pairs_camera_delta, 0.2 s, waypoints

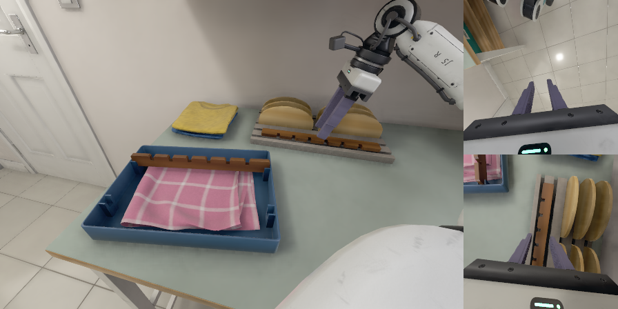R 251 -71 536, -25 72 65, 26 -59 76, 48. L -476 220 106, -8 66 75, -40 66 -63, 34. Base. Head -37 38. Camera 333, 0 -79 -61

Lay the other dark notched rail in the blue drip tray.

R: position x=+0 y=+9 z=+8 | base forward=+0 left=+0 turn_left=+0.0
